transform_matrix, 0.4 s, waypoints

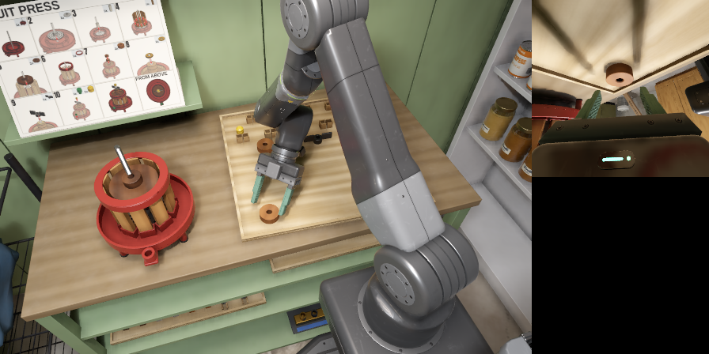R 410 172 59, -45 46 -77, -72 -70 0, 70. Base. Camera -163 300 833, 64 -14 -75, -27 -96 -5
matrix: 0.534 -0.718 -0.446 0.410 -0.552 -0.696 0.460 0.172 -0.640 0.000 -0.768 0.059; gripper: 0.070
base: 0.000 0.000 0.000

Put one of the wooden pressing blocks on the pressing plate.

matrix: 0.534 -0.718 -0.446 0.411 -0.552 -0.696 0.460 0.171 -0.640 0.000 -0.768 0.026
